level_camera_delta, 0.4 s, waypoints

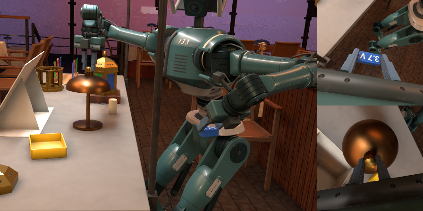R -256 243 1514, 0 100 0, 95 0 -31, 26. L 164 313 1048, -32 66 67, 90 -1 44, 51. Base. Camera 485, 2 24 97, 100 -6 0

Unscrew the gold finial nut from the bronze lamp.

R500501500501498501515 L500500500500500500490 B500500500
